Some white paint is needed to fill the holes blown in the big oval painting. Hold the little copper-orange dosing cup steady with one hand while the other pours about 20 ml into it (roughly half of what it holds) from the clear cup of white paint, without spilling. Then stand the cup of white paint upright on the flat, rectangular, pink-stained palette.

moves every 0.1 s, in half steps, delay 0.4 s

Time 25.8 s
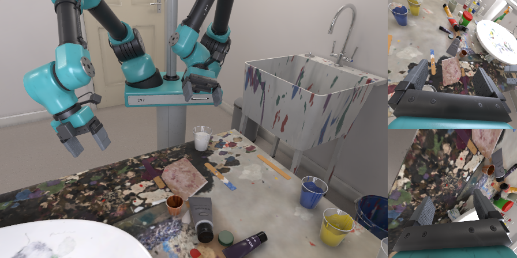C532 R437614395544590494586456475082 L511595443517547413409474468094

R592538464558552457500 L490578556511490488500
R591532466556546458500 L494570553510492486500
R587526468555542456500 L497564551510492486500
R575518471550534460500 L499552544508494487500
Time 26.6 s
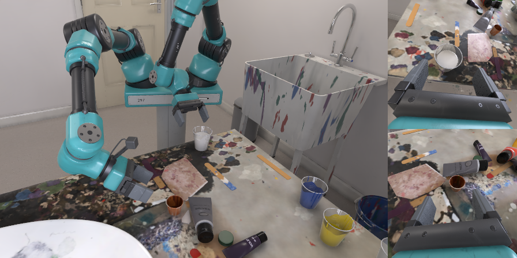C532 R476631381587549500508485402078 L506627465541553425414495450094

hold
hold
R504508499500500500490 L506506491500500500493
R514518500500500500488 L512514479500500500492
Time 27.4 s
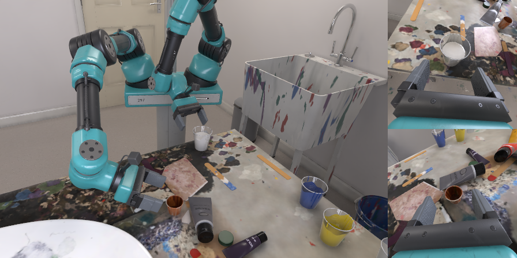C532 R483634378593538498498500400072 L507632467543553427414500449086

R524516500 L516518474
R520512501 L510512483
L506506491
hold
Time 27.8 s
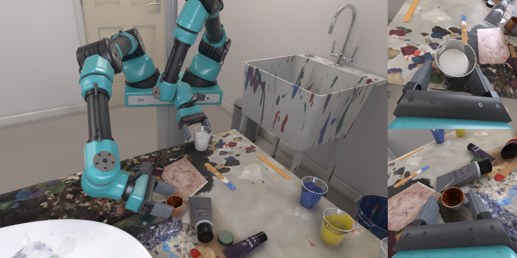C532 R490640378593537498498500400063 L512638459543553427414500449076

hold
R500500500
R500500500500500500497 L500500500500500500497
hold
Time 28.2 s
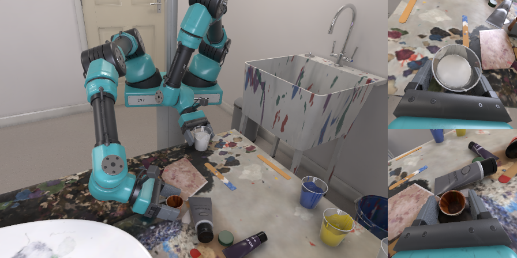C532 R493642378593537498498500400063 L514640455543553427414500449076

L500500500500500500497
R500500500500500500497
L500500500500500500497
R500500500500500500497
L500500500500500500497
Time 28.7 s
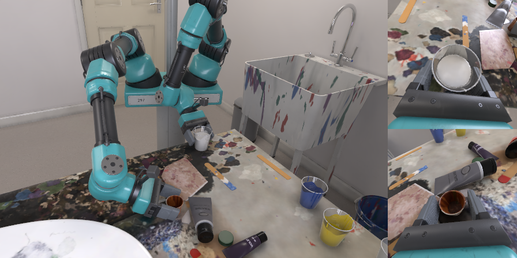C532 R493642378593537498498500400060 L514640455543553427414500449070

R500500500500500500497
L500500500500500500497
R500500500500500500497
L500500500500500500497
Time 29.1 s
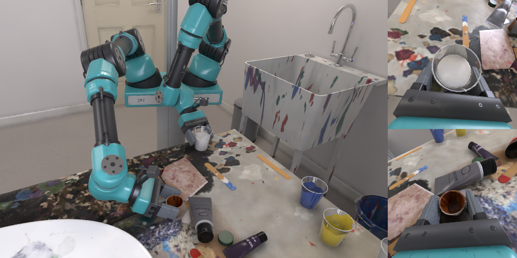C532 R493642378593537498498500400054 L514640455543553427414500449064

R500500500500500500497
hold
R500500500500500500497
hold
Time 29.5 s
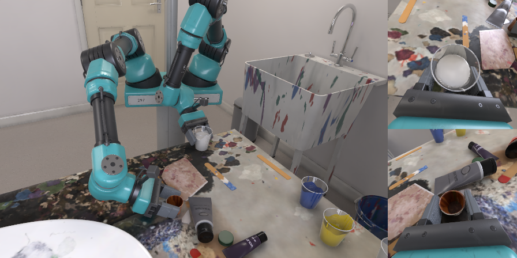C532 R493642378593537498498500400048 L514640455543553427414500449061

L500500500500500500497
L500498500
L499488498
L499476498
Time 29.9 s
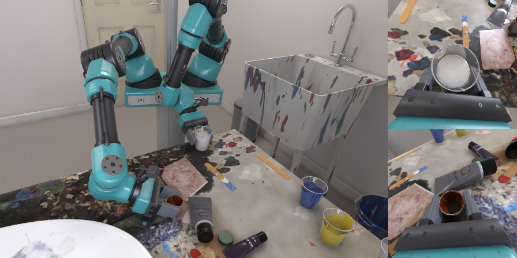C532 R493642378593537498498500400045 L514640455543553427414500449060

L497458492
L496444481
L493438459500506500500
L488442435500512500500
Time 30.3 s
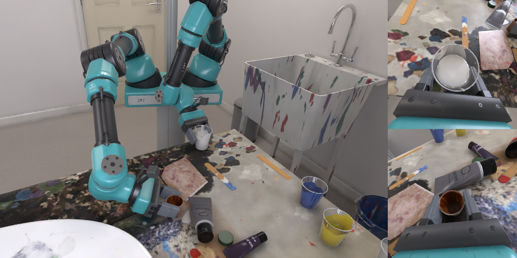C532 R493642378593537498498500400044 L514638455543553427414500449059

L486456417503518498500
L483472409508524494500
L480484409513528494500
L481490411516528491500
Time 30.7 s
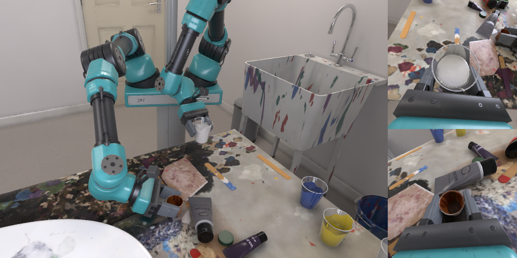C532 R493642378593537498498500400044 L513627449541553426413500451059

L482494415519528492500
L483498417521526492500
L481500418521524492500
L481504418521522492500
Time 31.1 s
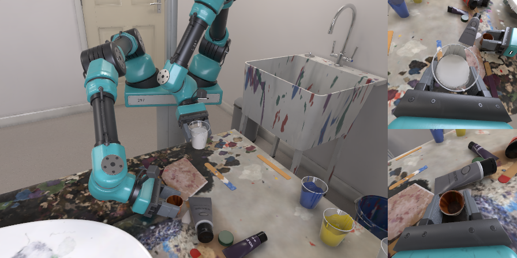C532 R493642378593537498498500400044 L509621429530558424406507468059

L481506421520520493500
L481506425519518496500
L478506427519518496500
L480508433515514497500
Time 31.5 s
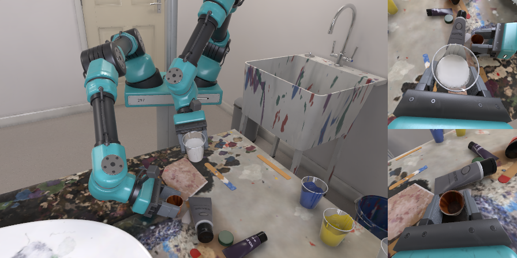C532 R493642378593538498498500400044 L505620411520568429402516488059

L481508445510510498500
L484508463
L488506479503502500500
hold
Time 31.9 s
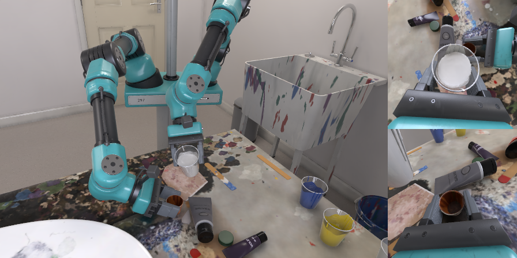C532 R493642378593538498498500400044 L501621394514577438402521503059

hold
L500500500
hold
hold
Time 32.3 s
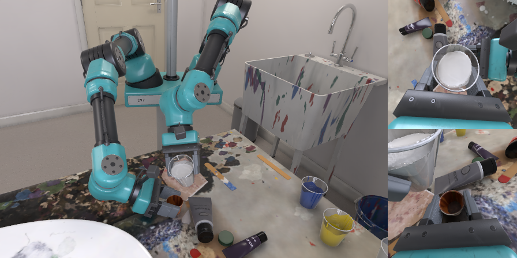C532 R493642378593538498498500400044 L498622387513579441403521508059

hold
hold
hold
hold
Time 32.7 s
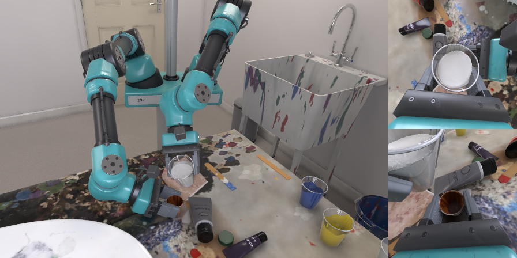C532 R493642378593537498498500400044 L498623387513579440403521508059

hold
L500500500505500497500
L500502500510500493500
L499502498515500490500
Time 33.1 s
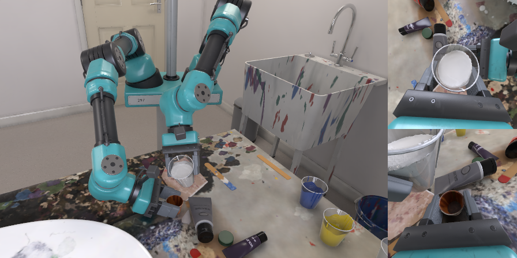C532 R493642378593537498498500400044 L498623387513579440403521508059

L499504496519500489500
L499504496521500488500
L499504498521500485500
L498502501520500486500
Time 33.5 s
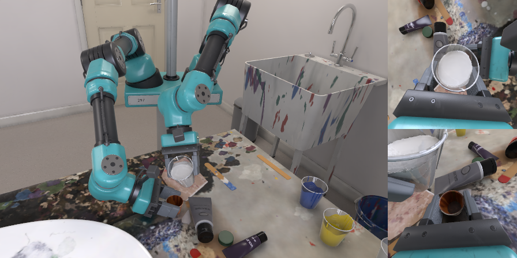C532 R493642378593537498498500400044 L498623387515582445403524509059

L501500502518500487500
L503498500515500490500
L500500500511500492500
L500500500508500494500
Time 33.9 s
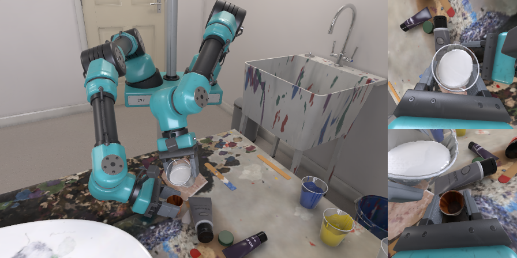C532 R493642378593537498498500400044 L498624386524588458406532513059

L500500500507500495500
hold
L500498500502500499500
hold
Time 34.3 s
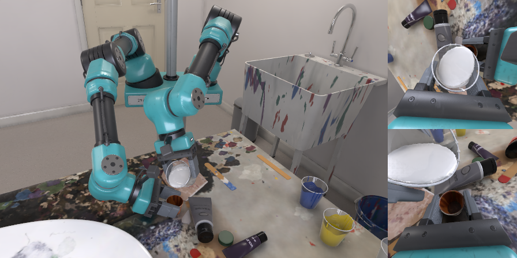C532 R493642378593537498498500400044 L498624386530590468409537517059

L500500500502500499500
hold
L500500500502500499500
hold
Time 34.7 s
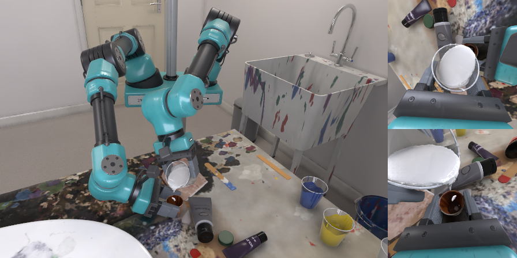C532 R493642378593537498498500400044 L498624386531590470409538518059

L500500500502500499500
hold
hold
hold
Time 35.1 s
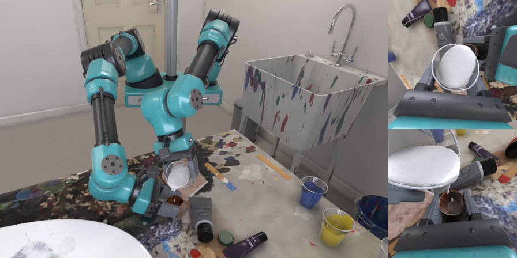C532 R493642378593537498498500400044 L498624386532590471410538519059

hold
hold
hold
hold
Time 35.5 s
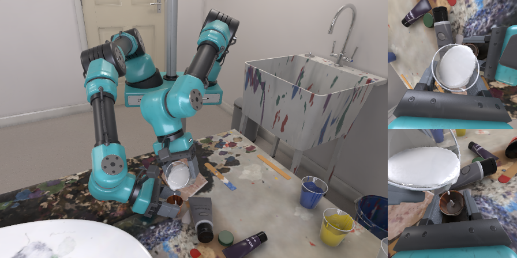C532 R493642378593537498498500400044 L498624386532590472410538519059

hold
L500500500502500499500
hold
L500500500502500499500
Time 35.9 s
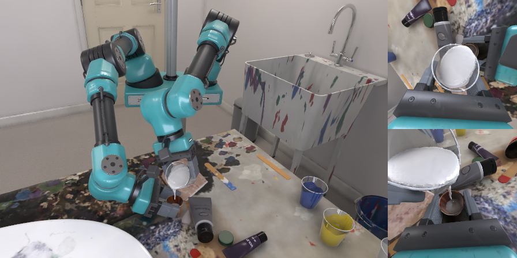C532 R493642378593537498498500400044 L498624386532590472410538519059

L500498500503500498500
hold
L500498500502500499500
hold
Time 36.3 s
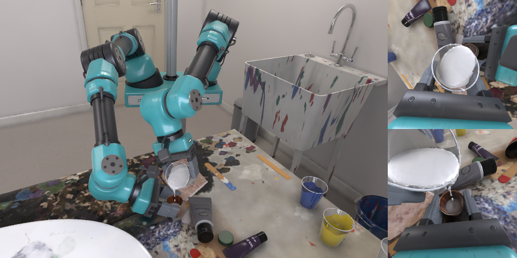C532 R493642378593537498498500400044 L498624386533590472410539519059

L500500500
hold
hold
hold
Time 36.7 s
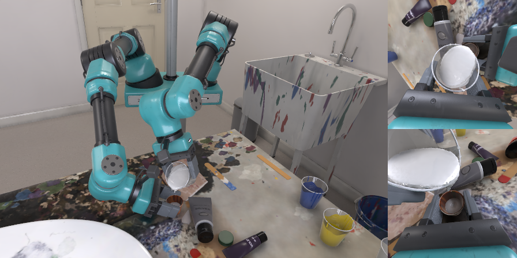C532 R493642378593537498498500400044 L498624386534590474410539520059

hold
hold
hold
hold
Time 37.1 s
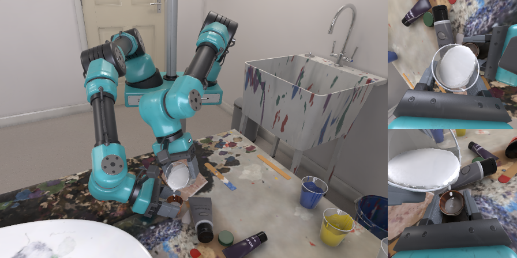C532 R493642378593537498498500400044 L498624386534590474410539520059

hold
hold
hold
hold
